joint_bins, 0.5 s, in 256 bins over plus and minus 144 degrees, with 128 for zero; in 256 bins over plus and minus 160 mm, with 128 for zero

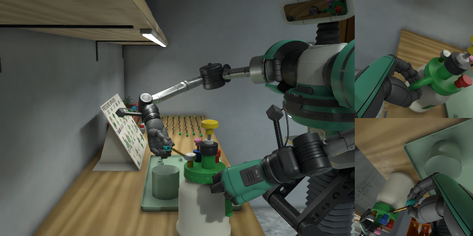R joints 84 47 -96 77 141 -72 84, 488 -89 187, -33 94 0, 0 0 -100, 9, tips 16 36 124, 23 61 125, 6 59 125, -10 43 56, -22 42 51. L joints 10 102 -36 131 142 -6 9, 389 198 179, -2 -82 -57, -98 -9 17, 12, tips 15 -33 124, 24 -60 125, 7 -59 125, -10 -42 56, -22 -42 51. Torso joints 284. Base. Camera 622 859 474, -17 -96 -20, -98 17 1

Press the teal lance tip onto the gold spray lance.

129 128 128 130 127 129 130 0 128 127 128 128 128 128 128 128 128 128 128 128 128 128 128 128 128 128 128 128 128 128 0 128 128 128 128 128 128 128 128 128 128 128 128 128 128 128 128 128 128 128
